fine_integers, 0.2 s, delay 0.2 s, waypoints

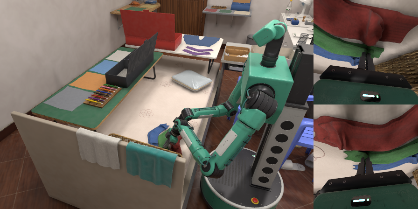R 552 -17 31, 47 -7 -88, 17 99 1, 3. L 560 161 32, 44 18 -88, -39 92 -1, 3. Base. Camera 264 1228 1150, 26 -78 -57, -95 -32 0
55156,-1652,3112,2278,26410,-406,341,56026,16064,3165,-5314,25987,1195,316,0,0,0

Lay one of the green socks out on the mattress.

54661,-1645,2401,2270,26409,-398,367,55501,16022,2456,-5309,25992,1190,348,-4,27,2
